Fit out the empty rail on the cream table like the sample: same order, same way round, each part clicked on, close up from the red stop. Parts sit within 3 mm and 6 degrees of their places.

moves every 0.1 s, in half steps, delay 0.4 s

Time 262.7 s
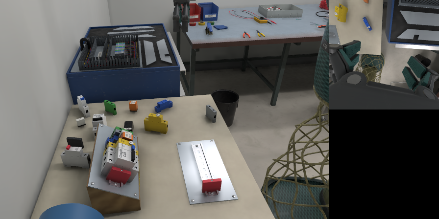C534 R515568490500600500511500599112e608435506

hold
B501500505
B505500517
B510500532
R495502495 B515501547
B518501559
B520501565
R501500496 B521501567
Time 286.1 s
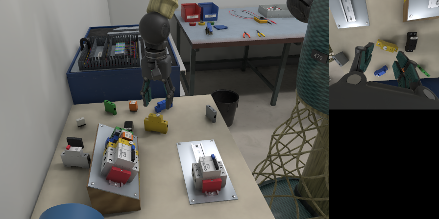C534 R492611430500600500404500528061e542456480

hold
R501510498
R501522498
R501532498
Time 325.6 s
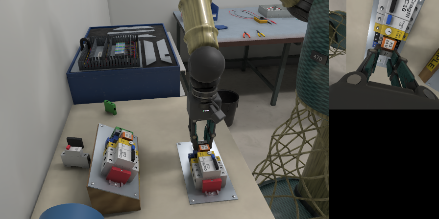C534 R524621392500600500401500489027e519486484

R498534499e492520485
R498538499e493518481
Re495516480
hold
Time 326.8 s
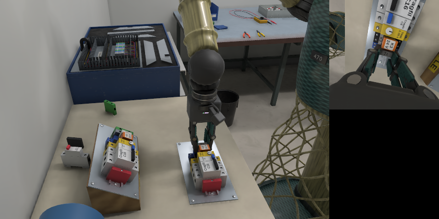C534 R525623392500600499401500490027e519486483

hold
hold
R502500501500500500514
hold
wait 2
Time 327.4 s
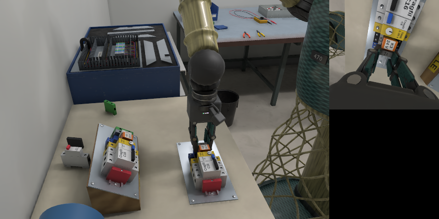C534 R525623392500600500401500490027e519486483

R500492500
R499472502
R500458508502504501500
R504462524502516501500e515472529
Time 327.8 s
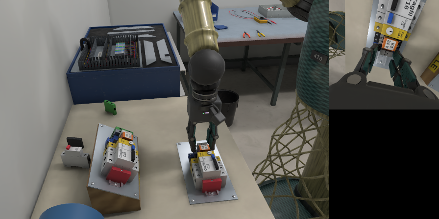C534 R525623392500600500401500490041e519486483

R510474544500534500500e518468540
R517486573500556500500e526456547
R520494597500572500527
R525500609501582498500
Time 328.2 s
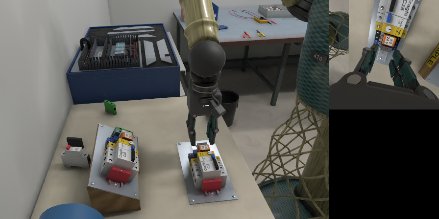C534 R525616395499600500400499495041e521481487

R526502613501586498500e548440545
R525504611502586501500e550442537
R523506602502578501500
R520508583502564499500
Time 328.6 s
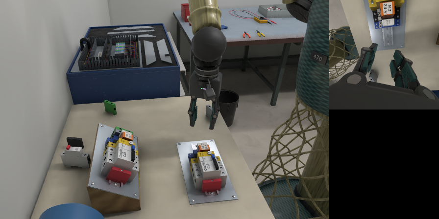C534 R528614411500600499407500537055e526473495

R514514560502546499500
R507522533502526499500
R503522513502510501500e495504480
R501514502e494504486
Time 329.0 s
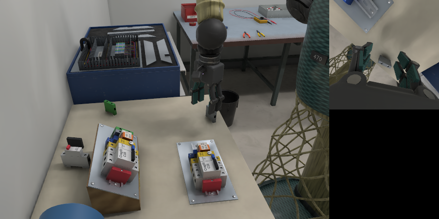C534 R533615434500600499445501584068e537461503

Re498502493
R502500501500500500500
hold
R501504498
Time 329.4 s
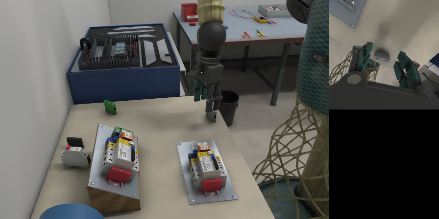C534 R535620441500600500461500592068e540458501

R499514498
R499526498
R499534498
R501536498
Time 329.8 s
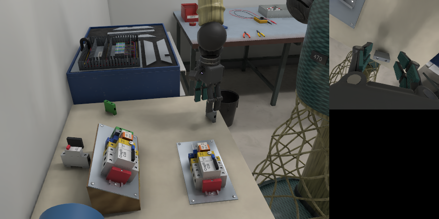C534 R535620441500600500461500592068e539458500

R501532498
R500520500500498500472
R502510501
R502502501
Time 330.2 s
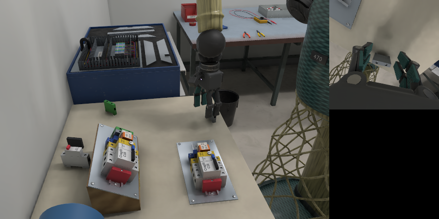C534 R535626440500600500460500592068e537460495

R500500500
hold
hold
hold
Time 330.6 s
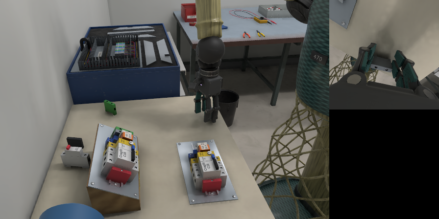C534 R535630440500600500460500592051e536462489

hold
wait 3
R500484494500508500500e504494514
R496470484500520500500e511486520
R491468466500544500500e517484490
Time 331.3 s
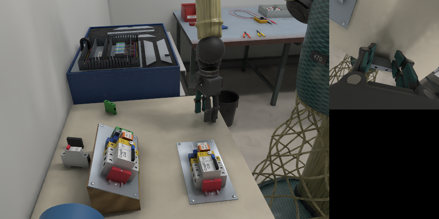C534 R535630440500600500460500592050e536462489

R485478444500572500500e519484453
R481486426502590501500e523486425
R480490422502596501500e526490416
R480490424500598500500e528490414
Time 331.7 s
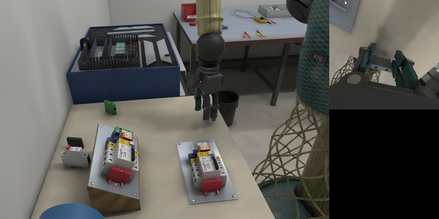C534 R534626438500600500471500596050e537461491

R480490424498600501500e530492415
R480492424499600502500e532496416
R480494424500598500500
R481498428500590500500
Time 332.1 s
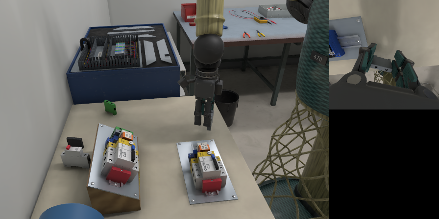C534 R530623422500600501537499593050e542458477

R483502441499576502500
R490514462499550502500
R495522482498524501500e497518472
R499516496498508499500
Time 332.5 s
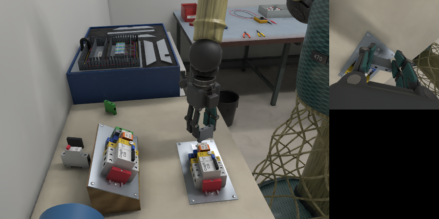C534 R525621404501600501594499535050e551457454

hold
R500498500
hold
R501502498
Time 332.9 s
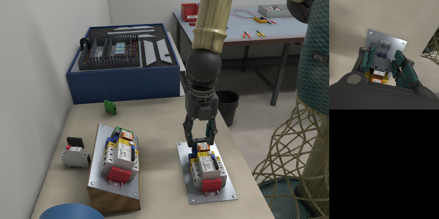C534 R524624399500600500599500511050e553460446

R501508498
R501512496
R501514496
R501512496
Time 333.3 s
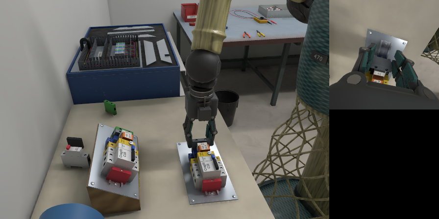C534 R524624398500600500599500511050e552460446

R502512499
R502514501
R502516501
R502520499
